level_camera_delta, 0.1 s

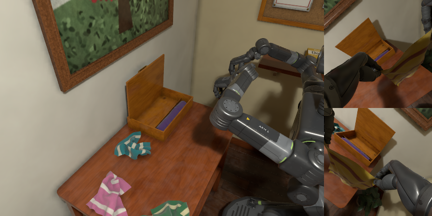R 424 717 1216, -10 99 -8, -93 -7 35, 0, tips 15 42 125, 20 53 126, 4 47 126, -12 47 122, -28 49 109. L 315 719 1029, 1 99 13, 77 8 -64, 0, tips 13 -47 123, 24 -50 126, 4 -49 125, -12 -47 122, -28 -49 109. Camera 982, 0 62 78, 100 0 0

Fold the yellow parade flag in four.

R502505499501500500500t502523490i499485494m500493497r500500500l500500500 L501505498t504482491i496514495m501506497r500500500l500500500
